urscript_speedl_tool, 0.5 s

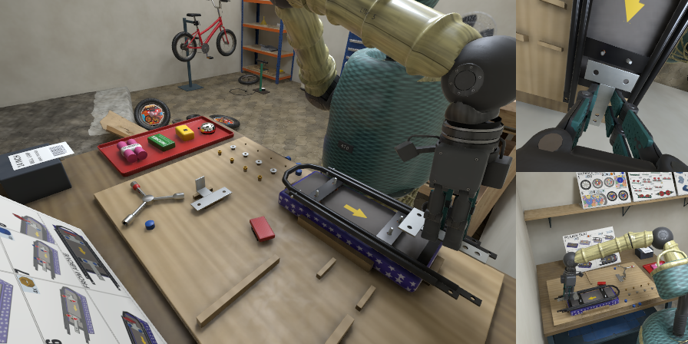R 311 299 302, 14 98 -15, 72 0 70, 23. Camera 415, 3 56 83, 100 -5 0

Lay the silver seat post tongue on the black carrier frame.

speedl(in_tool([0.006, 0.004, 0.008, 0.00, 0.00, 0.00]), a=5)
rq_move(227)
